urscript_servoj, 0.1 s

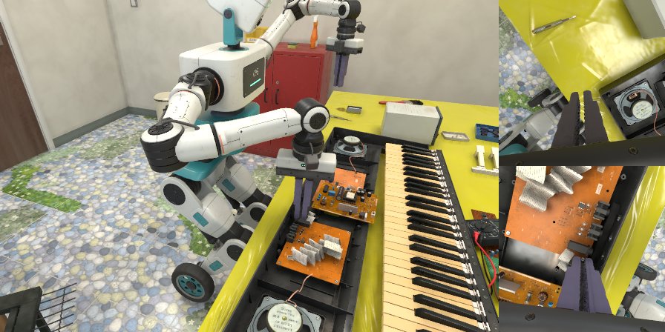R joints 76 73 -69 110 -91 99 118, 409 -373 37, 0 0 -100, -99 -14 0, 6. L joints -26 134 44 105 129 -88 106, 400 270 207, 0 0 -100, 91 -42 0, 8. Torso joints 195. Base. Camera 506 -974 516, -32 81 -50, 93 36 0
servoj([1.3278, 1.2737, -1.1983, 1.9185, -1.5889, 1.7232, 2.0567]) # right
rq_move(243) # right
servoj([-0.4614, 2.3418, 0.7693, 1.8344, 2.2590, -1.5352, 1.8468]) # left
rq_move(240) # left
set_torso([0.195])
set_base([0.000, 0.000, 0.0000])

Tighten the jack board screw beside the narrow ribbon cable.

servoj([1.3224, 1.2799, -1.1927, 1.9243, -1.5875, 1.7234, 1.8598]) # right
rq_move(237) # right
rq_move(238) # left
set_base([0.000, 0.000, -0.0002])
